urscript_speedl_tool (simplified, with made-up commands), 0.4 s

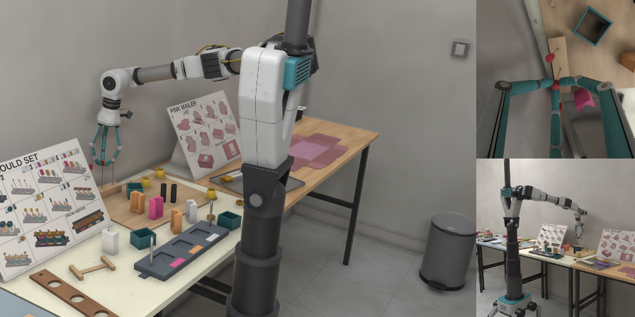R -404 768 1901, -13 99 1, 27 4 -96, 10, tips 0 -11 199, 11 7 199, -10 5 200. Base. Camera 1705, 3 35 94, 100 -9 0

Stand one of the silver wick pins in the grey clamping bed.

speedl(in_tool([-0.004, -0.003, -0.025, 0.00, 0.00, 0.00]), a=5)
rq_move(255)
set_thumb([0.000, 0.025, -0.009])
set_index([-0.029, -0.018, -0.013])
set_middle([0.026, -0.016, -0.010])
set_base([0.000, 0.000, 0.000])
